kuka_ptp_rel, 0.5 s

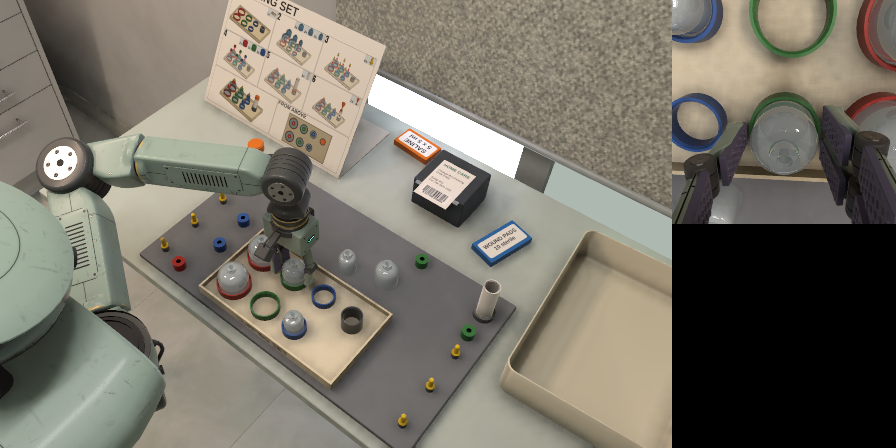R joints -60 109 71 124 64 95 112, 588 -41 60, 0 0 -100, 0 100 0, 55. Torso joints 598. Base. Camera 59 -514 1044, 52 37 -77, 59 -81 0

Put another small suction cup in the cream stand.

PTP_REL {A1 0.85, A2 1.92, A3 -2.99, A4 -3.30, A5 -2.93, A6 2.61, A7 0.77}
